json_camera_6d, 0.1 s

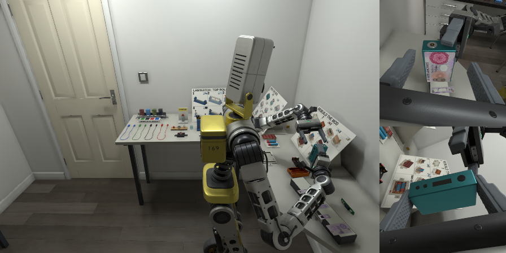R 599 132 1055, 30 -49 82, 5 -85 -52, 89. L 609 68 1078, 1 75 -66, -99 10 10, 78. Base. Camera 868, -4 -89 -45
{"right": {"position": [0.599, 0.132, 1.055], "rotation": [-0.953, -0.195, 0.234, 0.046, -0.852, -0.522], "gripper": 0.089}, "left": {"position": [0.609, 0.068, 1.078], "rotation": [-0.138, -0.652, -0.745, -0.990, 0.095, 0.100], "gripper": 0.078}, "base": [0.000, 0.000, 0.000]}

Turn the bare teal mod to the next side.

{"right": {"position": [0.598, 0.142, 1.052], "rotation": [-0.927, -0.088, 0.364, -0.097, -0.882, -0.461], "gripper": 0.079}, "left": {"position": [0.608, 0.070, 1.073], "rotation": [-0.140, -0.614, -0.777, -0.990, 0.101, 0.098], "gripper": 0.078}, "base": [0.000, 0.000, 0.000]}
